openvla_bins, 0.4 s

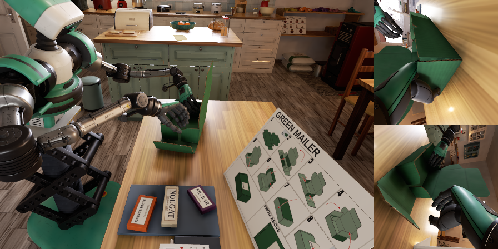R -25 11 872, 61 71 36, 22 -59 78, 20, tips 15 29 124, 21 65 125, 4 63 125, -12 64 121, -27 66 109. L 38 -70 1207, 63 72 29, 18 -50 85, 4, tips 13 -40 123, 21 -58 123, 5 -59 124, -13 -60 121, -27 -60 110. Base. Camera 1400, 3 -85 -52

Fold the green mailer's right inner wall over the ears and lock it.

113 176 91 177 134 141 20 128 132 128 128 123 128 128 123 128 128 122 128 128 121 128 128 128 128 128 128 128 0 128 128 128 128 128 128 128 128 128 128 128 128 128 128 128 128 128 128
